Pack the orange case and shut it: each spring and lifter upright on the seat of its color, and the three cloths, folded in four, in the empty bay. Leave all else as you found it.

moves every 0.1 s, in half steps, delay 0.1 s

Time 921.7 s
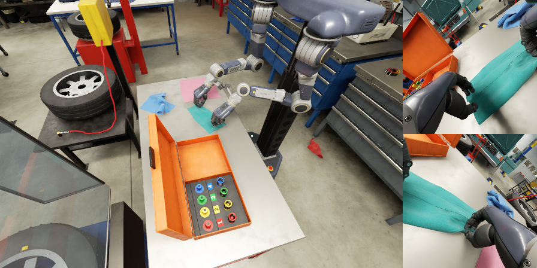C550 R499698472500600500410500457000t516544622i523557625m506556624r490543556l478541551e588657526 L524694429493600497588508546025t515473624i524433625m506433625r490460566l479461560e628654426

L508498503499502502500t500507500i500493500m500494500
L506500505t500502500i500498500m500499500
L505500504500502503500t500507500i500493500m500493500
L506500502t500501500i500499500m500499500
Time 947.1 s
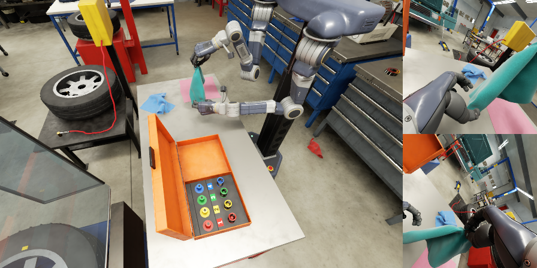C550 R495625469466590529409476467000t516544622i523557625m506555624r490543556l478541551e572649485 L499674452478546586597500525051t515486624i524420625m506420625r490460566l478461560e614657418

R499498502499508502500 L512490481500492500500
R494498501500512500500 L517486472499488502500
R490498500500516500500 L517482468499486502500
R488498499500518500500 L515482468500484500500
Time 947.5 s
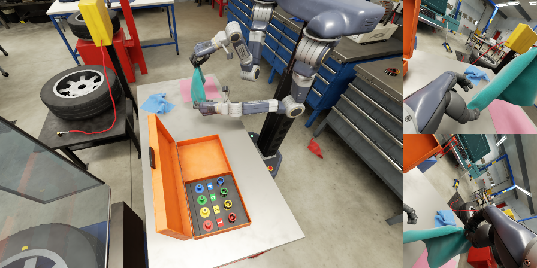C550 R495625469468590530407476472000t516544622i523557625m506555624r490543556l478541551e572648485 L501672448473546585595500530051t515486624i524420625m506420625r490460566l478461560e617656421

R490500497500516500500e499488479 L511486473502482501500t500499500m500501500
R490498497500516500500e498488480 L507490485502478501500t500494500i500503500m500503500r500500499l501500499e522492530
R490498497502516501500e495488483 L504494495500476500500t500499500i500501500m500501500r500500501l501500500
R490498497502516501500 L502496501500478500500t500495500i500503500m500503500r500500499l501500499
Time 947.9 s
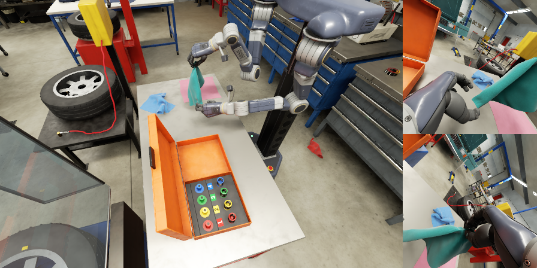C550 R492625468472590534404476484000t516544622i523557625m506555624r490543556l478541551e571646480 L503669442461545580590500544049t515485624i524421626m506421625r490460566l478461560e623655427

R490500497500516500500 L502496501500478500500t500501500i500501500m501500500r500500501l500499500
R488498496499516502500 L500496500500476500500m501500500
R490498497499516502500 L499498502500476500500t500501500m500499500
R490498497500518500500 L499498504500478500500m499500500
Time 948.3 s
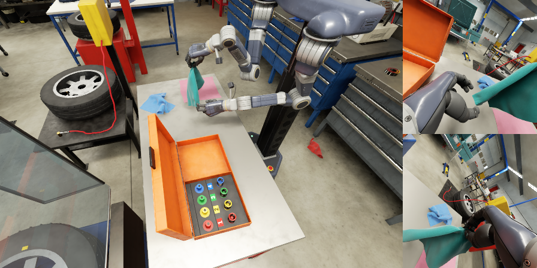C550 R489625468476589538403476496000t516544622i523557625m506555624r490543556l478541551e570643477 L502669441448545572581500559045t515483624i524423626m507423625r490460566l479461559e627653432

R491498498500516500500 L496496505500480500500l500501500
R496498499500510500500 L498496503500486500500e502494517
R499500502 L500498503e504502488
Le504508472
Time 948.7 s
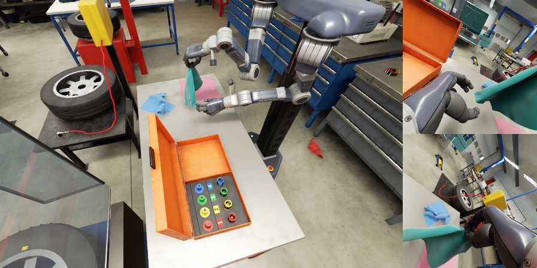C550 R487625467481589540403476507000t516544622i523557625m506555624r490543556l478541551e568641474 L501668442438545564572500570046t515483624i524423626m506423625r490460566l478461559e629651439

Le502508471
R500498500500502500500 L502500501500496500500i500501500m500501500
R496498499500510500500 L499500504500488500500
R493498499499512502500 L497500508500484500500e499490537
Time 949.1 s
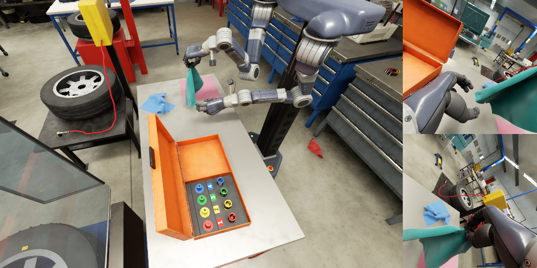C550 R487625467481589541403476507000t516544622i523557625m506555624r490543556l478541551e567641474 L501668442437545563571500571045t515483624i524423626m506423625r490460566l478461559e630652435

L498498506e498498509
L500498503e501506483
R503498500500500500500 Le499508472
R501500498500502500500 L502500501500496500500t500499500e499504482
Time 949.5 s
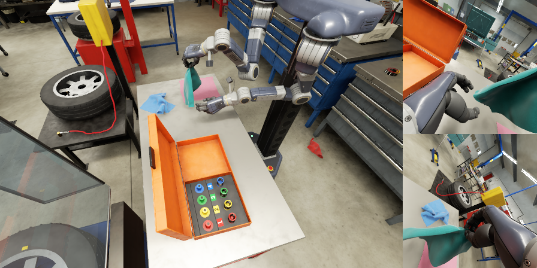C550 R486625467483590541404476513000t516544622i523557625m506555624r490543556l478541551e566639473 L500668442433545558566500576045t515483624i524424626m506424625r490460566l478461559e630651438

R496500499500508500500 L499500504500488500500e499496517
R493498499500512500500 L495500509500484500500e495488542
R496498502500508500500 L497498508e495496519
L499496504499496502500e498506486
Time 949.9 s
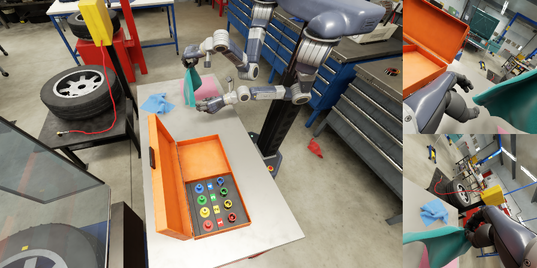C550 R485625466485590542405476517000t516544622i523557625m506555624r490543556l478541551e565638472 L499668443429545553560500580044t515483624i524424626m506424625r490460566l478461559e630650440

Le499510469
Lt500499500i500501500m500501500e497510468
R498500499500504500500 L502502501500494500500
R496500499500510500500 L498502506500488500500e496494528
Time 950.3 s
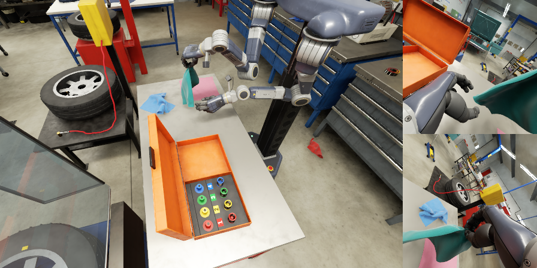C550 R485625466485589542405476518000t516544622i523557625m506555624r490543556l478541551e565638471 L499668443427545552558501581044t515483624i524424626m506424625r490460566l478461559e629652435

R494498501498510499500 L497498508500488500500
R496498502500508500500 L497498508500490500500e494494521
L499498504e494496511
hold
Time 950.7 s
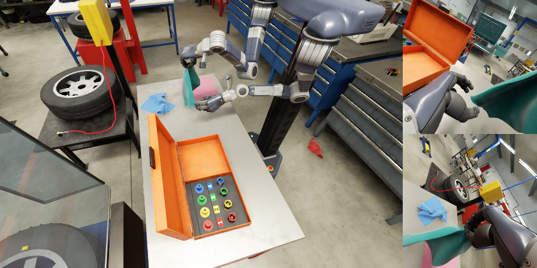C550 R483625466489590543406476525000t516544622i523557625m506555624r490543556l478541551e563636470 L498668444423545546551500586042t515482624i524424626m506424625r490460566l478461559e629650441

hold
hold
hold
R502500501
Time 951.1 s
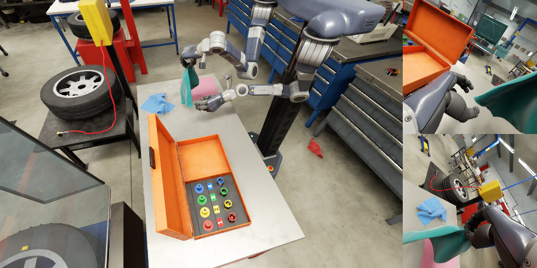C550 R483625466489589543406476525000t516544622i523557625m506555624r490543556l478541551e563636470 L497668444423545545551500586042t515482624i524424626m506424625r490460566l478461559e629650442

hold
hold
hold
hold
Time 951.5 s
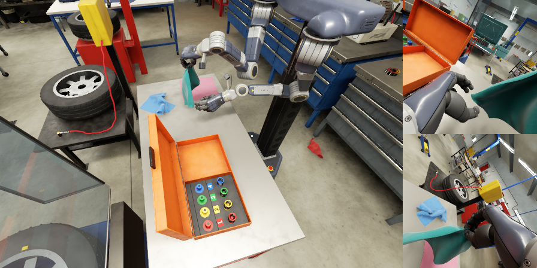C550 R483625466489589543406476525000t516544622i523557625m506555624r490543556l478541551e563636470 L497668444423545545551500586042t515482624i524424626m506424625r490460566l478461559e629650442

hold
hold
hold
hold
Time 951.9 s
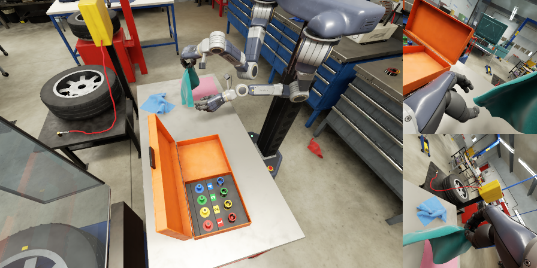C550 R483625466489589543406476525000t516544622i523557625m506555624r490543556l478541551e563636470 L497668444423545545551500586042t515482624i524424626m506424625r490460566l478461559e629650442

hold
hold
hold
hold
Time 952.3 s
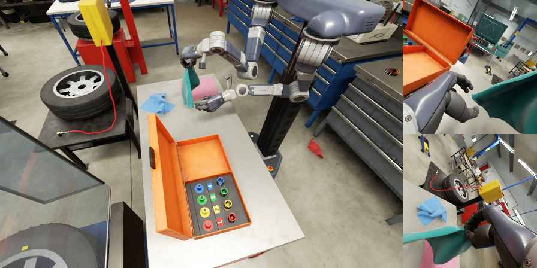C550 R483625466489589543406476525000t516544622i523557625m506555624r490543556l478541551e563636470 L497668444423545545551500586042t515482624i524424626m506424625r490460566l478461559e629650442

hold
hold
hold
hold
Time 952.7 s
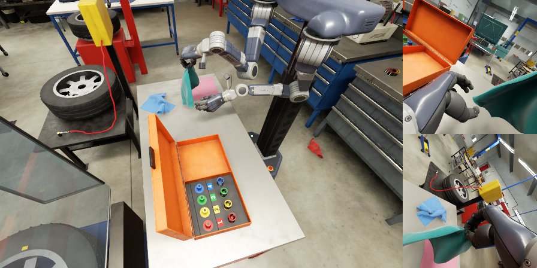C550 R483625466489589543406476525000t516544622i523557625m506555624r490543556l478541551e563636470 L497668444423545545551500586042t515482624i524424626m506424625r490460566l478461559e629650442

hold
hold
hold
hold
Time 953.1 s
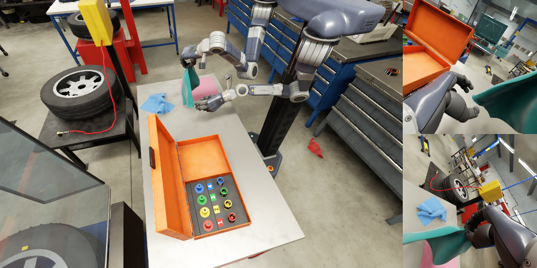C550 R483625466489589543406476525000t516544622i523557625m506555624r490543556l478541551e563636470 L497668444423545545551500586042t515482624i524424626m506424625r490460566l478461559e629650442

hold
hold
hold
hold
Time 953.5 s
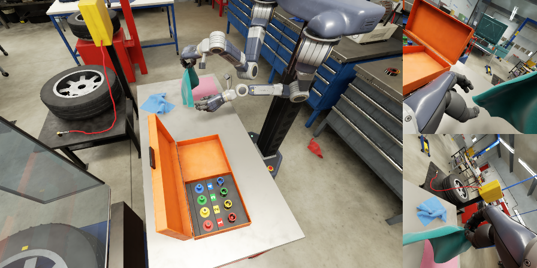C550 R483625466489589543406476525000t516544622i523557625m506555624r490543556l478541551e563636470 L497668444423545545551500586042t515482624i524424626m506424625r490460566l478461559e629650442

hold
hold
hold
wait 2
L494500498
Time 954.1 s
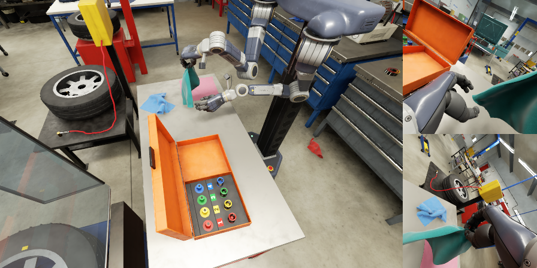C550 R483625466489589543406476525000t516544622i523557625m506555624r490543556l478541551e563636470 L497668444423545545551500586042t515482624i524424626m506424625r490460566l478461559e629650442

L487500495i500501500
L477502494
L472506496
L472510503t500494499i500503499m500503499r500500499
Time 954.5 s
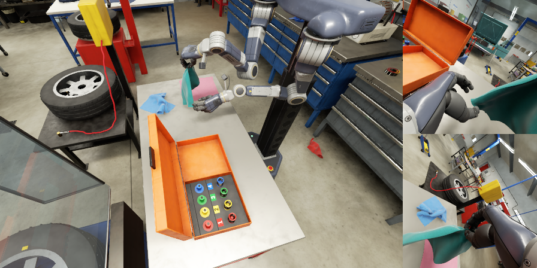C550 R483625466489589543406476525000t516544622i523557625m506555624r490543556l478541551e563636470 L493669443423545545551500586042t515482624i524425626m506424625r490460566l478461559e625652439

L474512510t500497500i500502500m500503500r500500499
L477512513t500493499i500504499m500504499
L482510514t500500501i500501500m500501500r500500501
L486506512t500496500i500502500m500502500r500500499e482502506
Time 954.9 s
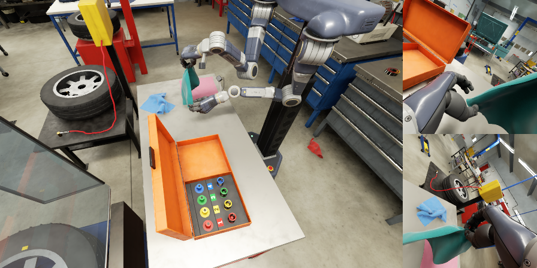C550 R483625466489589543406476525000t516544622i523557625m506555624r490543556l478541551e563636470 L487672445423545545551500586033t515477624i524428625m506428625r490460566l478461559e619653438

L491504508t500502501i500499501m500500501r500500501
Lt500502500
Li500499500
hold
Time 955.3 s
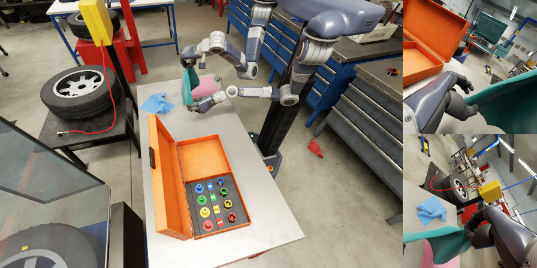C550 R483625466489589543406476525000t516544622i523557625m506555624r490543556l478541551e563636470 L485672446423545545551500586035t515478624i524428626m506428625r490460566l478461559e616653439

L502498501
hold
hold
hold
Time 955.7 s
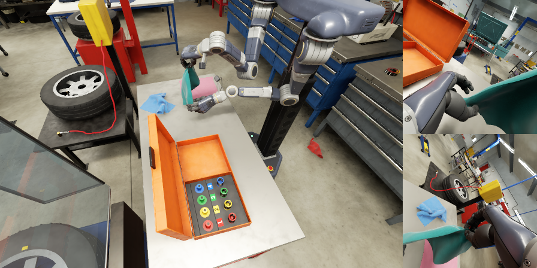C550 R483625466489589543406476525000t516544622i523557625m506555624r490543556l478541551e563636470 L485672446423545545551500586036t515479624i524428625m506428626r490460567l478461559e616653439

Lt500495500i500505500m500505500
hold
Lt500495500m500506500
Lt500496500i500505500m501506500
Lt500496500i500505500m501505500
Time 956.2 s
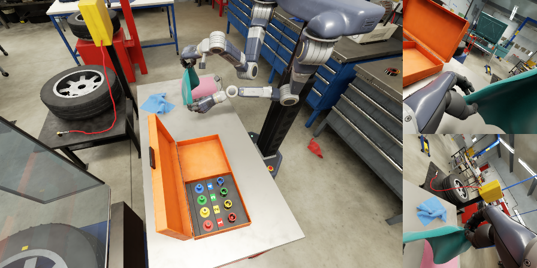C550 R483625466489589543406476525000t516544622i523557625m506555624r490543556l478541551e563636470 L485672446423545545551500586026t515474624i524433625m506434626r490460567l478461559e616653439

Lt500496500m500506500
Lt500496500i500505500m500506500
Lt500496500i500505500m500506500
Lt500496500i500505500m500506500
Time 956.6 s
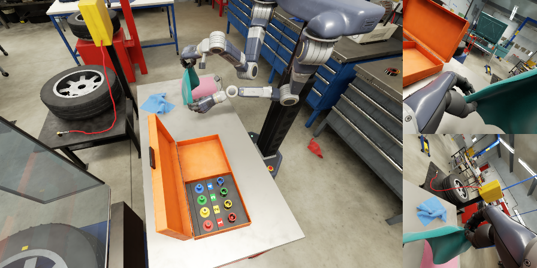C550 R483625466489589543406476525000t516544622i523557625m506555624r490543556l478541551e563636470 L485672446423545545551500586014t515469624i524439625m506441626r490460567l478461559e616653439

Lt500496500i500505500m500506500
Lt500495500i500505500m500506500
Lt499495500i500505500m500506499
Lt499495500i500506500m500506499
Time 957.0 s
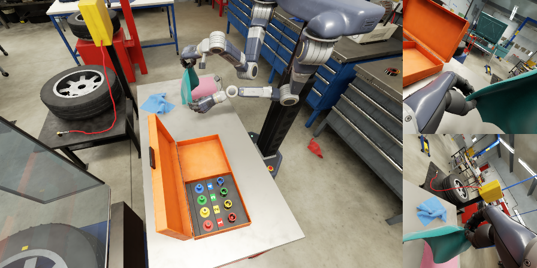C550 R483625466489589543406476525000t516544622i523557625m506555624r490543556l478541551e563636470 L485672446423545545551500586003t516465625i524445626m507448626r490460567l478461559e616653439

Lt500494500i500506500
Lt500493499i500506499
Lt501490497i499505498m499506497r500500499
Lt502478492i497510496m498512494r500500497l501499498
